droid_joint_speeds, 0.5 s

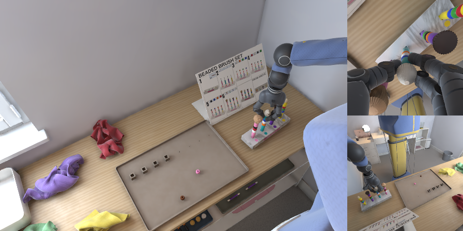R joints 84 82 -108 111 -68 -9 -102, 540 -606 157, 0 1 -100, -77 -63 -1, 4, tips 0 -16 174, 15 14 177, -15 7 175. Torso joints 879. Base. Camera 133 215 1258, 50 -36 -79, -64 -77 -6

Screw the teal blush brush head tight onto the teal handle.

[0.11, -0.01, -0.11, 0.00, 0.01, 0.01, 0.29, 1.00, 0.000, 0.015, -0.008, 0.000, -0.013, -0.006, 0.000, -0.010, -0.005, 0.000, 0.000, 0.000, 0.000]
